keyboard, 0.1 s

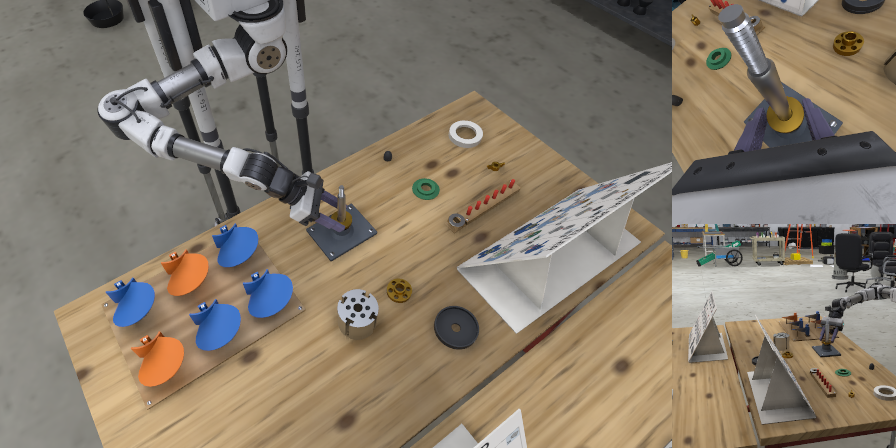R -1 885 639, 77 64 -8, -10 0 -99, 51. Base. Camera 952, -1 82 57, 100 1 0

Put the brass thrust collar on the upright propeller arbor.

> f3 x10
